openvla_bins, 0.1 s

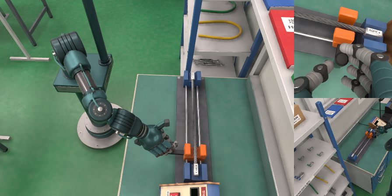R 90 197 892, 71 46 53, 9 69 -72, 23, tips 0 -25 144, 35 3 143, 12 17 147, -12 14 146, -35 3 143. Camera 975, -5 -58 -81

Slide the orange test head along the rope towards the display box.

120 122 120 128 128 128 93 128 126 129 128 130 129 128 131 127 128 132 128 128 130 129
